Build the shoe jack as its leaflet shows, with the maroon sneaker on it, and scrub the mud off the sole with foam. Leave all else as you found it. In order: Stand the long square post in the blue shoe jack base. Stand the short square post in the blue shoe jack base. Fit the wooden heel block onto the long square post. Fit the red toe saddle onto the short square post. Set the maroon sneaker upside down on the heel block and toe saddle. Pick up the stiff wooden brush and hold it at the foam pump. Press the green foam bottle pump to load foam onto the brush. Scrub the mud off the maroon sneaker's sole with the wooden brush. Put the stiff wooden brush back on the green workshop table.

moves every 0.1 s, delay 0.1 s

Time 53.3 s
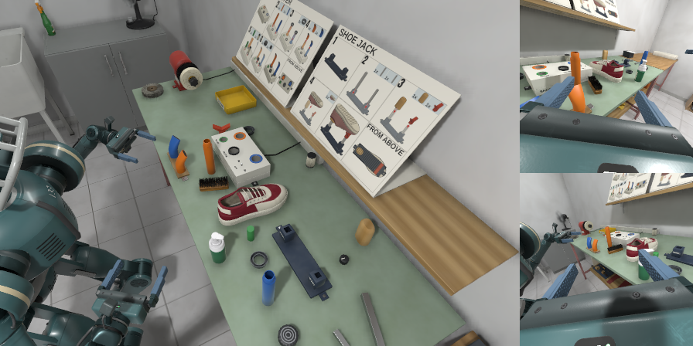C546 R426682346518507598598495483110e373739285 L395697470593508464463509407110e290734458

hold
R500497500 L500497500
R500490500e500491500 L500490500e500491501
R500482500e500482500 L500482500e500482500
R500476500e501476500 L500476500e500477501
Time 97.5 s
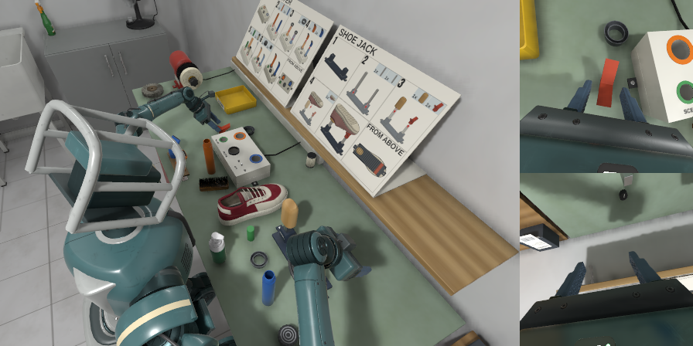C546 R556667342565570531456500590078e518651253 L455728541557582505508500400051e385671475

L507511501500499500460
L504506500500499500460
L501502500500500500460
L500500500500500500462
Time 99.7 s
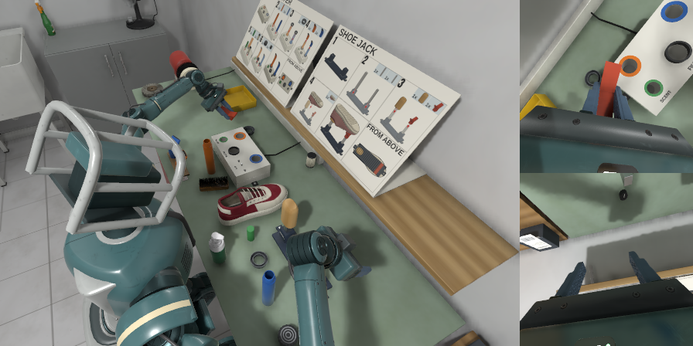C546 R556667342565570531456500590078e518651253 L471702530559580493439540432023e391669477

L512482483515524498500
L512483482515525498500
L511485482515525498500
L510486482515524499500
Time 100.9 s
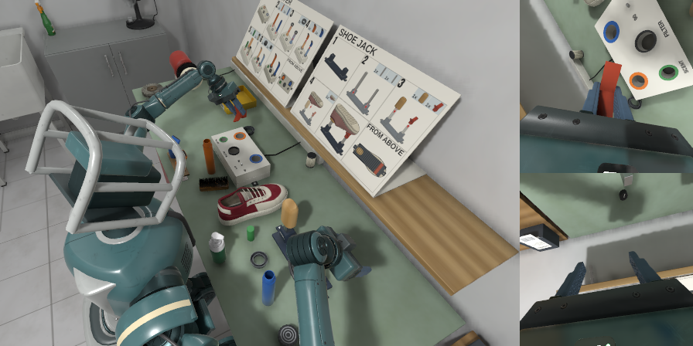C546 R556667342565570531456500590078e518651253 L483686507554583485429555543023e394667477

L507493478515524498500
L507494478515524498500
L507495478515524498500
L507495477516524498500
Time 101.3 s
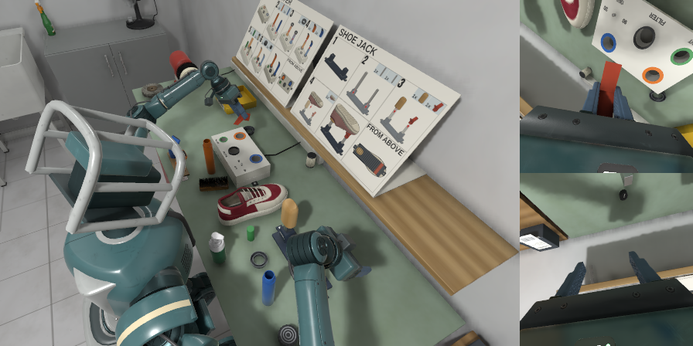C546 R556667342565570531456500590078e518651253 L487683497551584485455542579023e396667478

L507495477516524498500
L506495477515524498500
L506496477515524498500
L506497477515524498500
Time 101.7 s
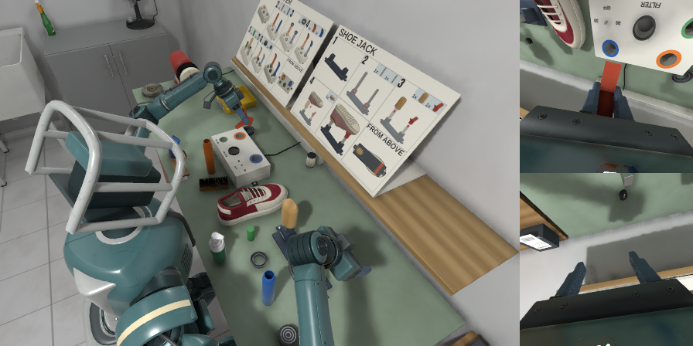C546 R556667342565570531456500590078e518651253 L489681489549586486484525595023e397667478

L506497476515524498500
L506497476515524498500e505496501
L505497476516524498500e505498500
Re500500500 L505497477516523498500e507499500
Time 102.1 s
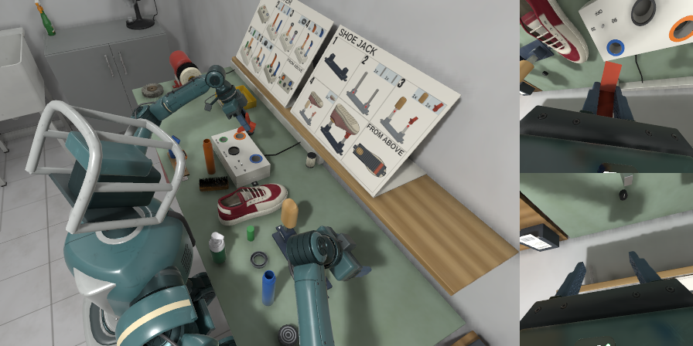C546 R556667342565570531456500590078e518651253 L492679478547588488523500597023e400667478

L505498477515523498500
L505499476515524499500
L506497476516524499500
L506497476516524499500
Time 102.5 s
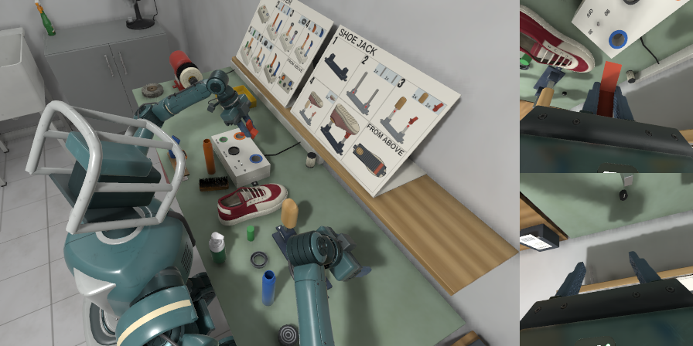C546 R556667342565570531456500590078e518651253 L494678468546589492555479581023e404667478

L505497477516524499500
L505497477515524499500
L505497477515523499500
L505497476516523499500
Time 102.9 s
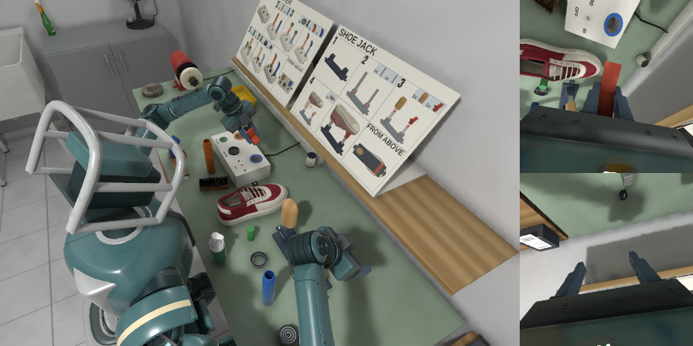C546 R556667342565570531456500590078e518651253 L496677458545589496578463550023e410667478

L505497477516524500500
L506496477516524500500
L506495478516523500500
L505494478517523500500
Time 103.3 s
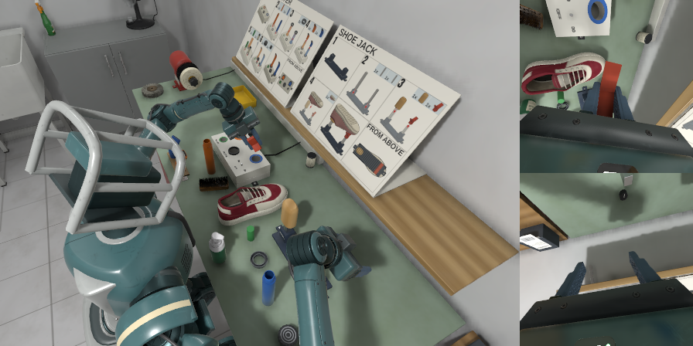C546 R556667342565570531456500590078e518651253 L498675448545589501588455511023e418666477

L505493478517523500500
L506493479516523500500
L506493479516523500500
Re500500500 L506491480517523501500e518487495
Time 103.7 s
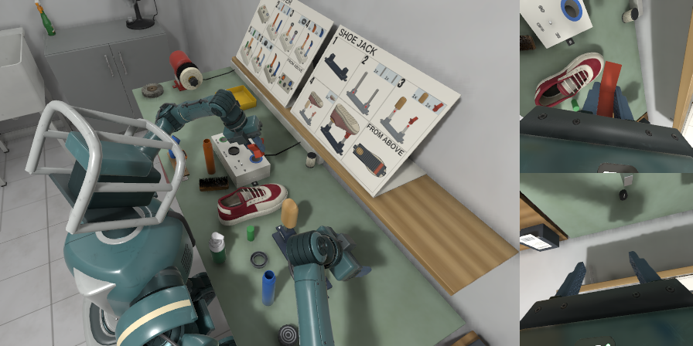C546 R556667342565570531456500590078e518651253 L501673439547588507585457470023e426663475

L506490480517523501500e514479495
L507489480517523501500e513478495
L507488481517523501500e517482492
L507487482517523501500e514479492
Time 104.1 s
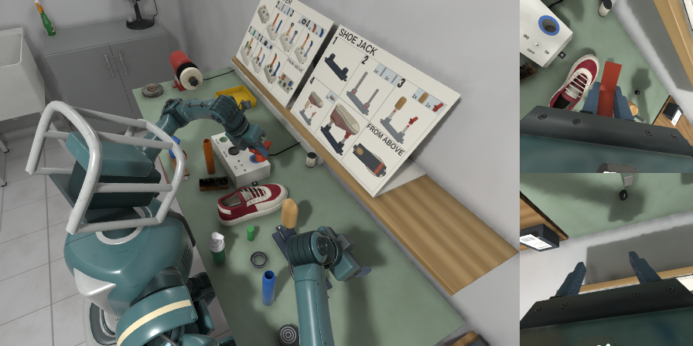C546 R556667342565570531456500590078e518651253 L503668431549586513569470434023e433655472

L507486483517522501500e511476492
L507484485516520501500e512478491
L506486487514517501500e512484491
L505489491511514501500e507486493
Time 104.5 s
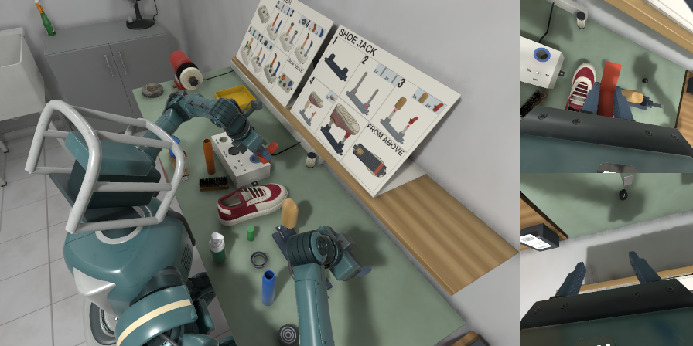C546 R556667342565570531456500590078e518651253 L506663424552584517548488413023e436648470

L503493494507509501500e501486496
L502495496504506500500e499489497
L501497498502503500500e499495499
Le500498499
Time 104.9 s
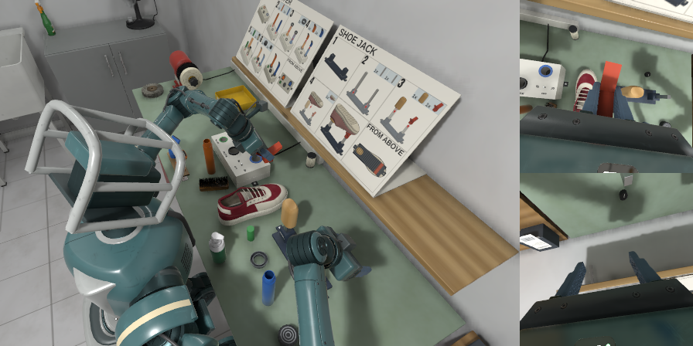C546 R556667342565570531456500590078e518651253 L508659421554582519534500406023e438642468

hold
hold
B499499500
B497495500
B495488499
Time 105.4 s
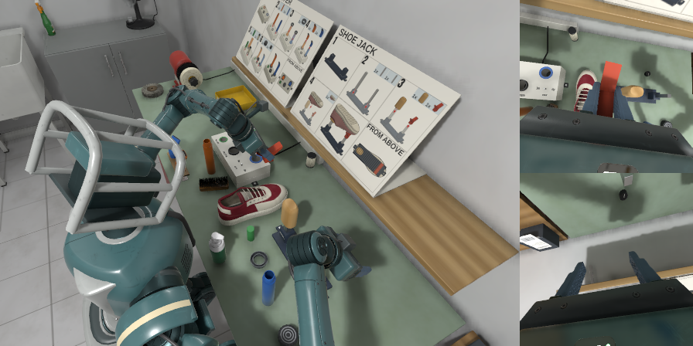C546 R556667342565570531456500590078e518651253 L508659421554582519534500406023e438642467

B492481499
B490475499
L500500499 B488471499
B487467499
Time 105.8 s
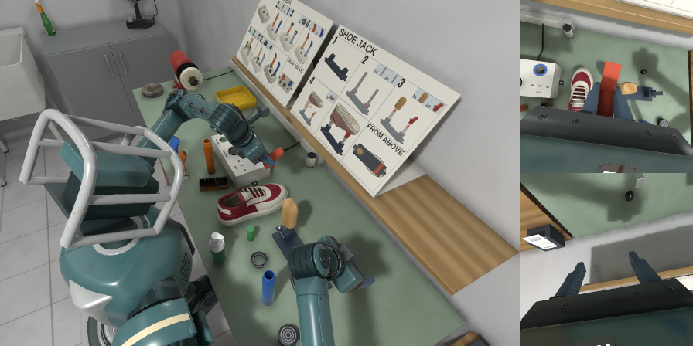C546 R557667333565570531456500590078e518651242 L508659412554582519534500406023e439642456

B486465498
B485464498
B485464498
B486465499
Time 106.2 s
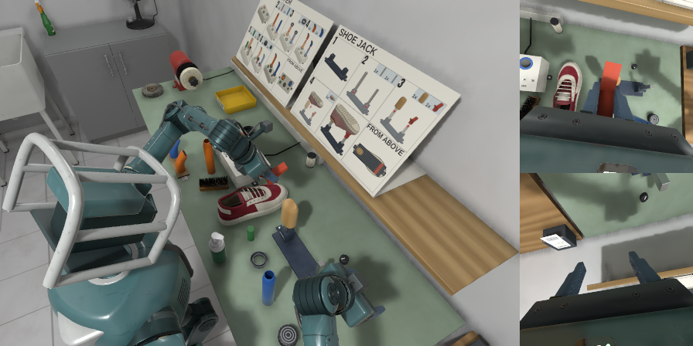C546 R558667318565570531457500590078e518651229 L510659397554582519533500406023e440642444

B487468499
B489472499
B491477499
B493483499
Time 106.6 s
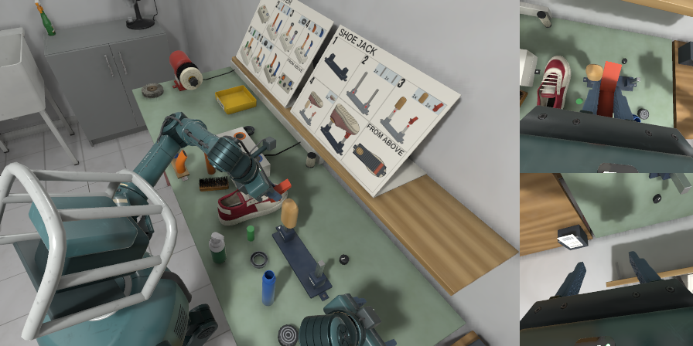C546 R559667303565570531457500590078e519651214 L511659382554582519533500406023e441642430

B495489499
B498495500
hold
hold
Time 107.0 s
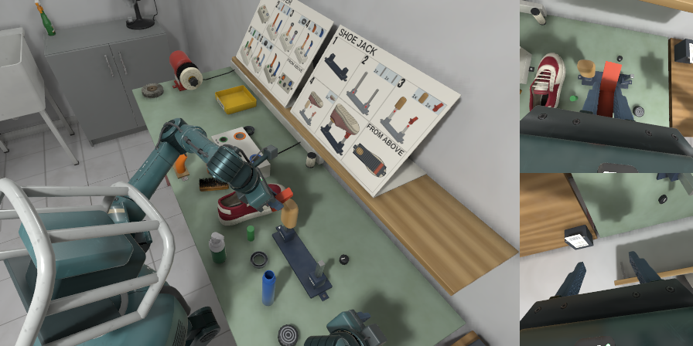C546 R559667297565570531457500590078e519651209 L511659376554582519533500406023e442642424

hold
hold
R500501501501501501500 L504503498
R500503503503502503500 L509508495500499500500
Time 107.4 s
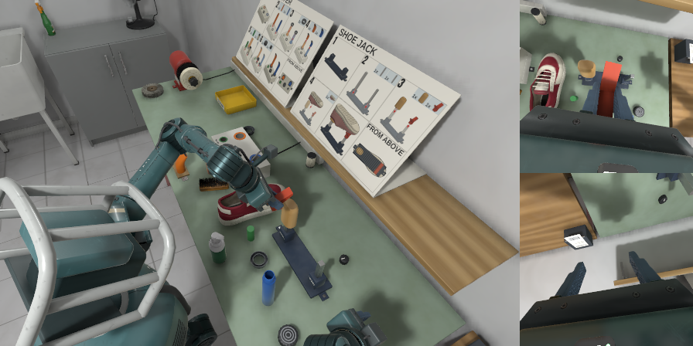C546 R559667297565570531457500590078e519651209 L511659377554582519533500406023e442642424

R501506505506504507500 L517516490500498500500
R501508507509506510500 L525522486500497500500
R501510512511508514500 L532529482500497500500
R501512515514509517500 L537533480500497500500
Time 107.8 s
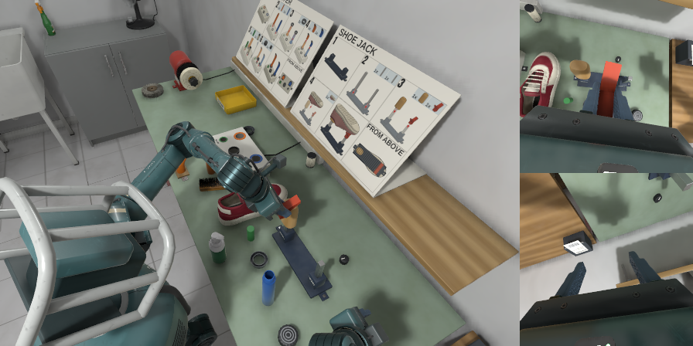C546 R559669299561573533463489592078e520652210 L518665373553582520535500406023e448644421

R500513518516510519500 L539536478500496500500
R499514519516510519500 L539535478500496499500
R498514521516510520500 L537533479500497499500
R497513523517511520500 L533531482500497499500
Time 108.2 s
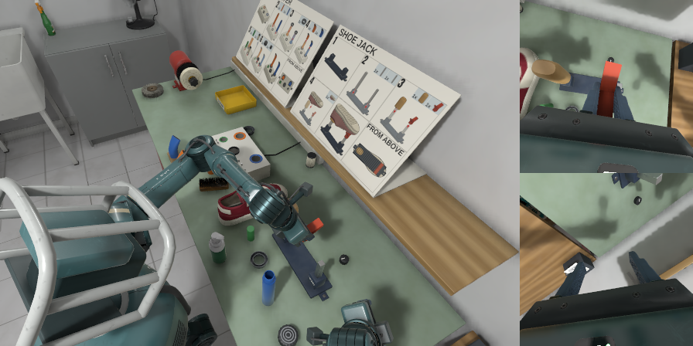C546 R559675307544579543485459590078e523656213 L536681363552582524541500409023e465651409

R497512523517511520500 L523527487
R496512522517510520500 L513524492500499500500
R495512522517510521500 L506519497500499500500
R495511521516510521500e500509502 L502515499
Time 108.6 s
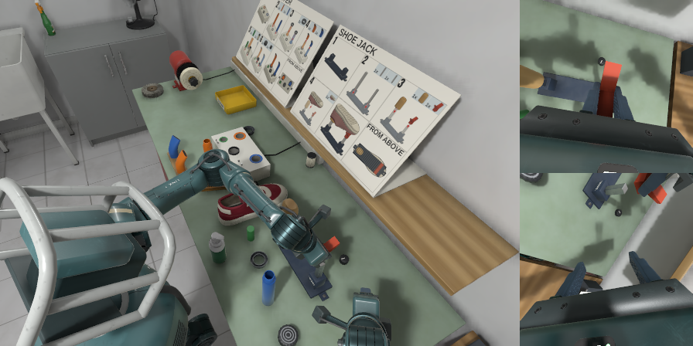C546 R558680316531578555510440579078e524659215 L544692358551582525543501410023e469655404

R494511520516510520500 L500508499
R494511519516510520500
R493511517516509521500
R494509516516509521500
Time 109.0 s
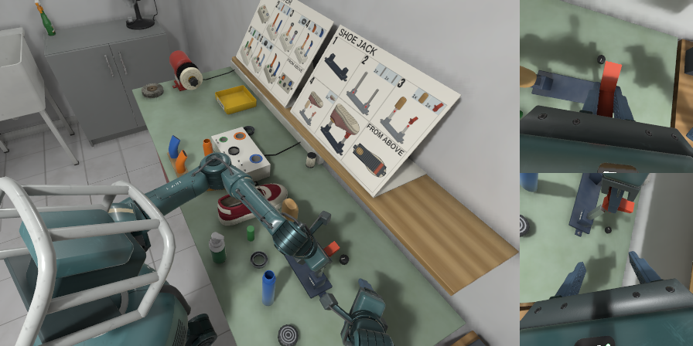C546 R556686325517568571544430557078e525665216 L544696358551582525544500410023e470657403

R494509513516510521500
R493509511516510521500
R492508508516510521500
R493508505516509521500
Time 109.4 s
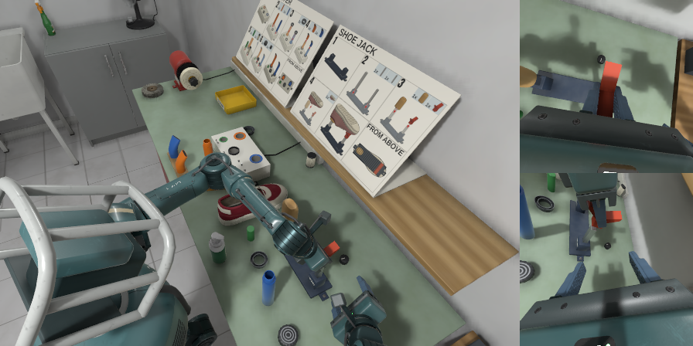C546 R553690331509554584571438532078e523672214 L544696358551582525544500410023e470657403

R493508501515509521500
R493508498515510522500
R492507494515510522500
R493507490515510521500
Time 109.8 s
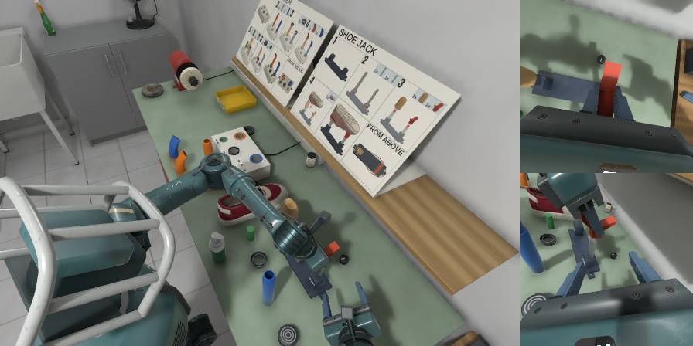C546 R550693331507536593591459509078e518677209 L544695358551582525544500410023e470657403

R494506485514509521500
R494506482513509520500
R494505482511508516500
R496504484508506513500
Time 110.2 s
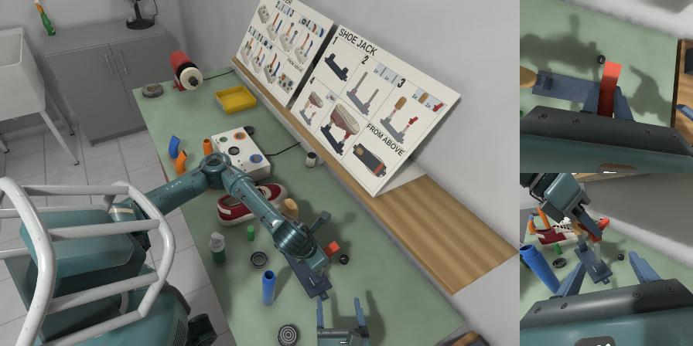C546 R547695325512521597598484492078e512681203 L544695358551582525544500410023e470657403

R497502489506504509500
R498501493504502505500
R499501497502501502500
R500500499500500501500
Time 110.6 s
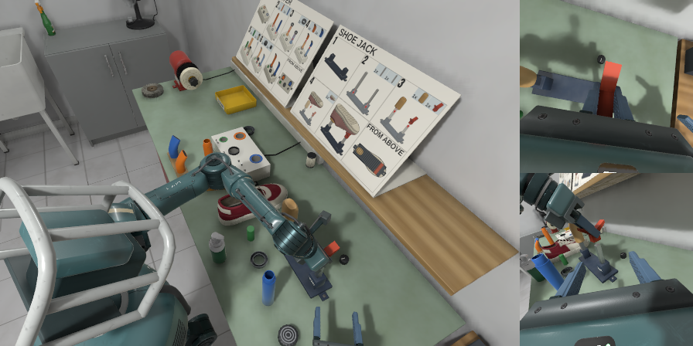C546 R546697320516514598599499484078e506684198 L544696358551582525544500410023e470657403

hold
R500500500
L500500500
hold
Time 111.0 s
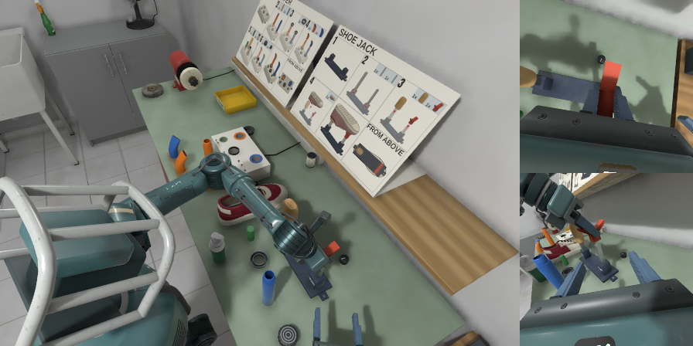C546 R546697320516514598599500484078e506684198 L544696358551582525544500410023e470657403

hold
L500502499
L500504497501500499500
L499507497
L499508499
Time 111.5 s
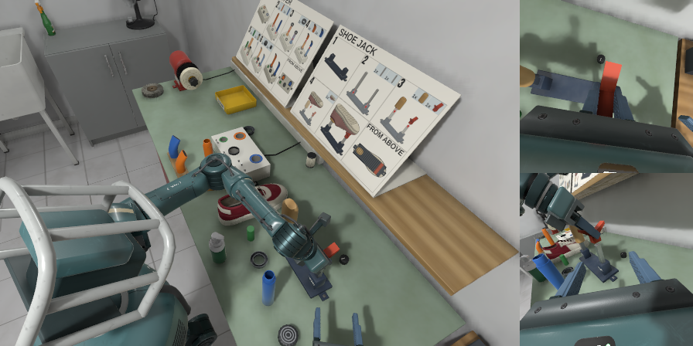C546 R546697320516514598599500484078e506684198 L544697357552581526544501410023e470657403

L500511501
L500513501
L500515500
L500514500
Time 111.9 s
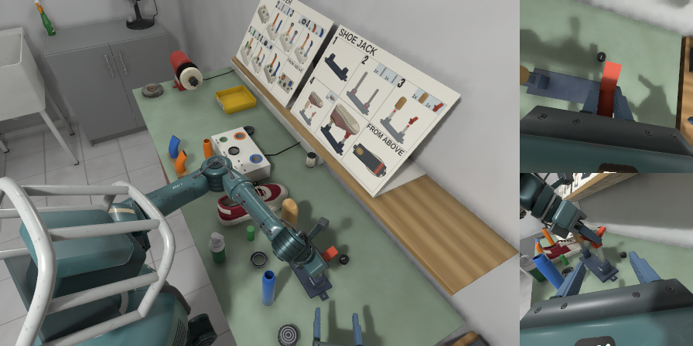C546 R546697320516514598599500484078e506684198 L544702357552581526544501410023e470660403

L500511500
L500508500
L500505500
hold
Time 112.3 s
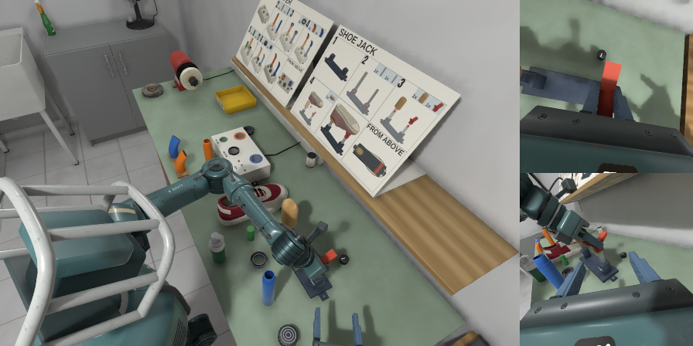C546 R546697320516514598599500484078e506684198 L544705357553581526544501410023e470661403

hold
L500505500500500501516
hold
hold
hold
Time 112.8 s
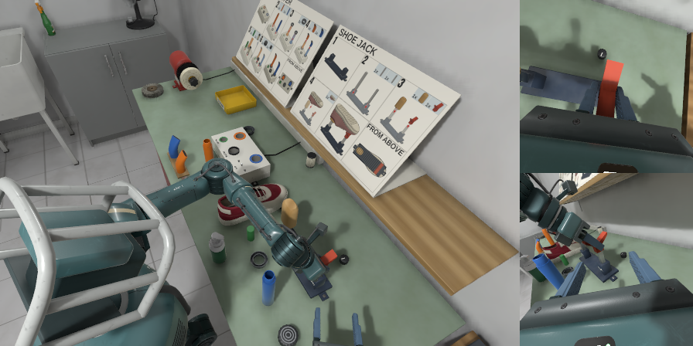C546 R546697320516514598599500484078e506684198 L544706357552581526544501410039e470662403

L498496499
L495491498
L490483495
L485476492
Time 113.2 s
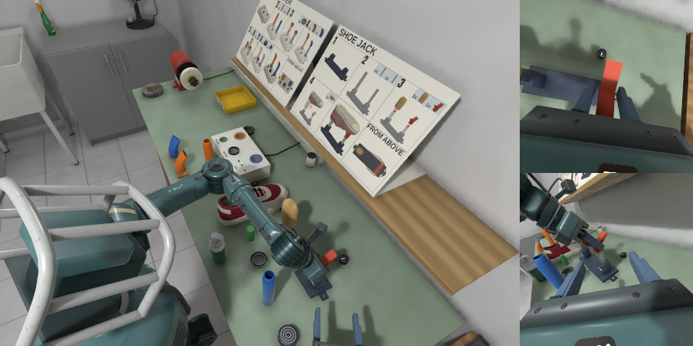C546 R546697320516514598599500484078e506684198 L543704357552581526544501410039e470660403

L481472492500500500540
L479470493500500500540
L474475503499501501540e488485513
L467484520498502503540e475490527
